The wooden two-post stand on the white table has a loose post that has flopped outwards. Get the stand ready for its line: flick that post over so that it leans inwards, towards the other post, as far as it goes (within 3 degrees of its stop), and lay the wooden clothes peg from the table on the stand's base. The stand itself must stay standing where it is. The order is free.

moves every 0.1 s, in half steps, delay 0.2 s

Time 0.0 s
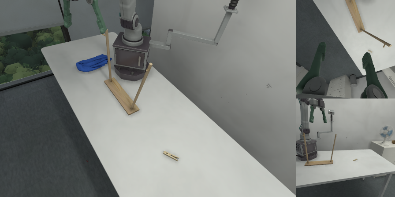C549 R456565376500600499599500485100

hold
R508504498500502500500
R522510495500506500500
R545520489500510500500
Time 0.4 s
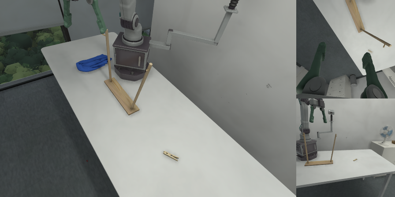C549 R456565376500600499599500485100

R571530482500516500500
R587538480500520500500
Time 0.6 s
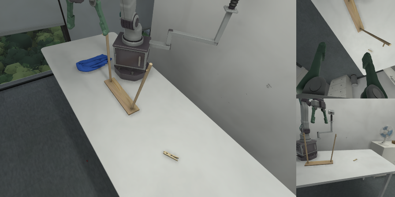C549 R460566375500600499598500482100

R594542480500522500500
R594544480501520498500
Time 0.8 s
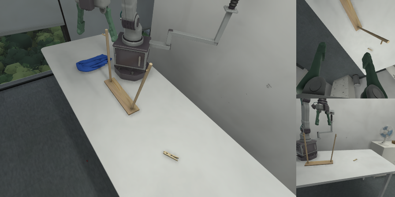C549 R468570373499600500597501476100

R593546482501518498500
R591550488498518499500
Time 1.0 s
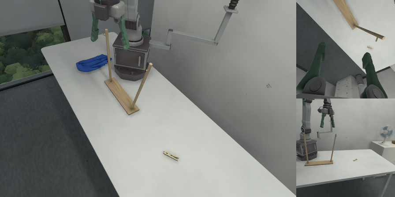C549 R478574371499600500595501468100

R590554497498516499500
R580560509501512498500
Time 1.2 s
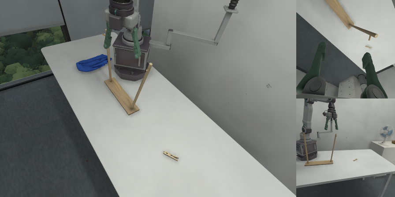C549 R489580369499600500593501462100

R569566523501508498500
R550558530
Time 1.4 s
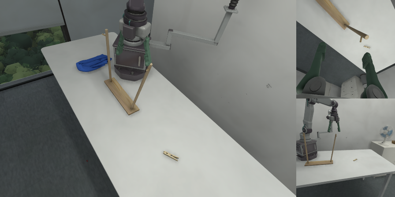C549 R498586369499600500590501457100

R528540527
R512524518
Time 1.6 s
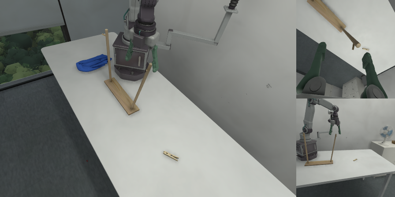C549 R505593371499600500589501455100

hold
R502500501500498500500
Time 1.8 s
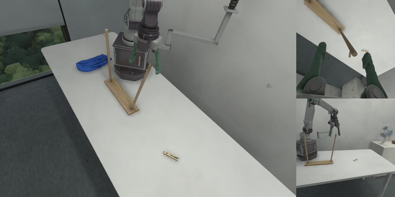C549 R507597374500600500589500455100

R500498500
hold
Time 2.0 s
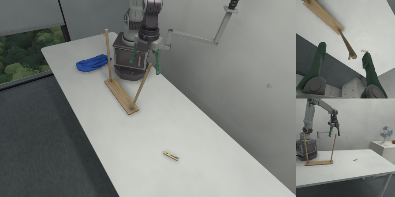C549 R508597374500600500589500455100

R493500503
R487500508
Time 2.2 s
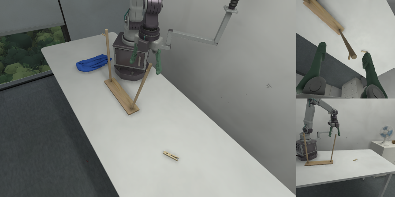C549 R508597375500600500590500456100

R475500520
R462500530
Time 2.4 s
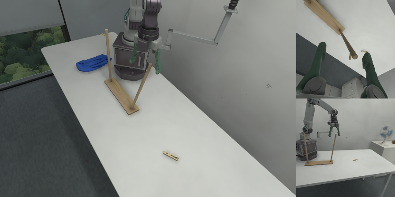C549 R507597375500600500590500456100

R453500536
R448500540
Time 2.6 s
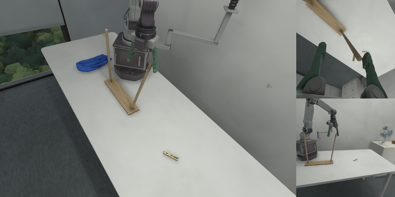C549 R504597378500600500590500456100

R447500542
R446500543
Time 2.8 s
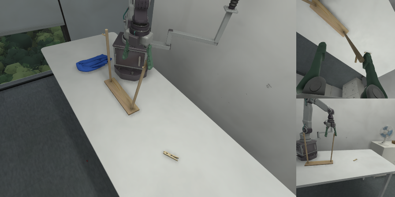C549 R498597382500600500590500456100

R447500542
R448500540
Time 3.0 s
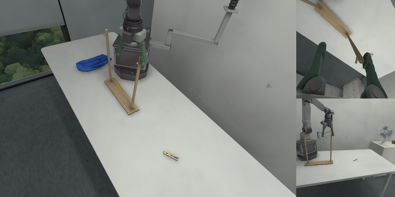C549 R493597386500600500590500456100

R458502532
R473502520
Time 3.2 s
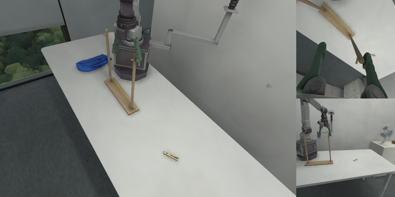C549 R487597391500600500590500456100

R485500512
hold
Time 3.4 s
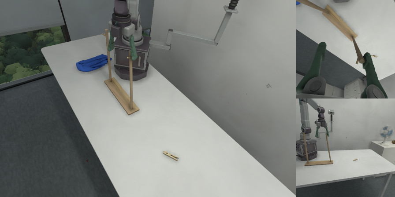C549 R483597394500600500590500456100

R500500500500500500500
hold
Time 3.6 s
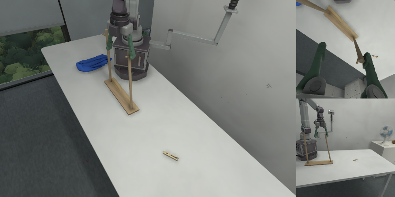C549 R481597395500600500590500456100

hold
hold
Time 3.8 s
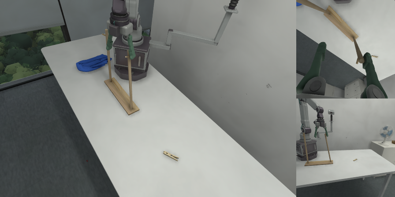C549 R481597395500600500590500456100

R508498488500494500500
R516498475498488499500
R529506455498478499500
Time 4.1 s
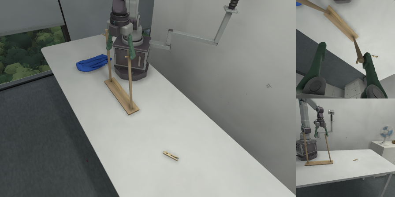C549 R481597395500600500590500456100

R540516438498468496496
R546524430496462495500
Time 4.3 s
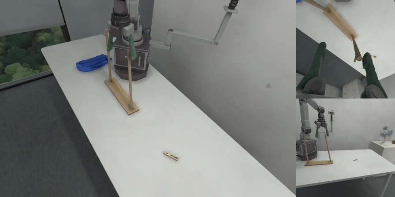C549 R483597392500600500591500459100

R545526427495462497500
R545528427495462497500
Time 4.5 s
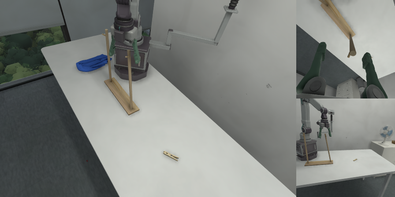C549 R487599386501600499595499470097

R545532427495462497497
R546534430495462497500
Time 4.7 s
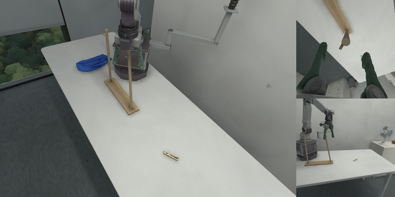C549 R492602378502600498599497484096

R547534428493462496497
R546534430493462496500
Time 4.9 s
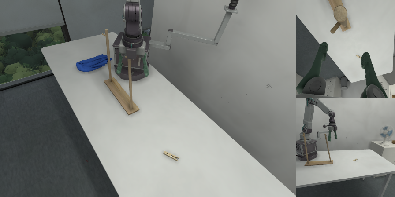C549 R497605370504600497600496498093

R546536430493462496497
R548540429492462495500
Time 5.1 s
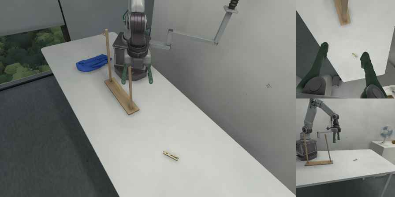C549 R502609362505600496599495513090

R550542430490462493495
R556550432488464492500
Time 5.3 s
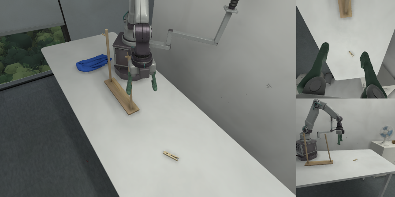C549 R507613355507600495596494527087

R560560434488466490493
R561568439486468489500
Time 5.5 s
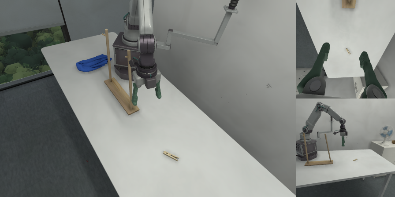C549 R512617347510599494591493540082

R563572443486470489493
R563574443485470490500
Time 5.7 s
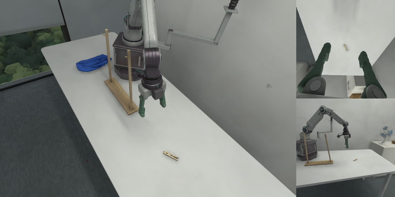C549 R519624340514599491585492552075

R561574442483472489492
R560578444482472488500
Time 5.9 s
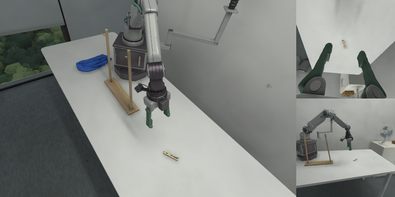C549 R525632334519597489578492562068

R558584447480474487491
R551588454480480487500
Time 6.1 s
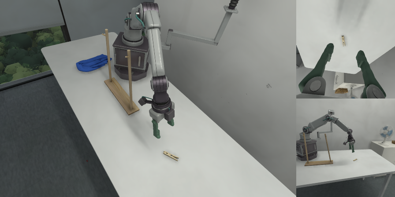C549 R532640328524596486571493570060

R541586462480484490500
R525570476487490494500
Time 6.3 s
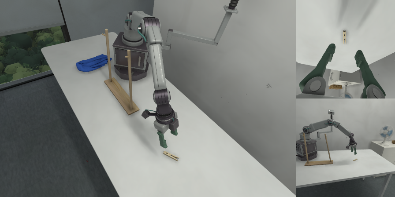C549 R538649322530594482563495578051

R511548486493494496500
R504524493
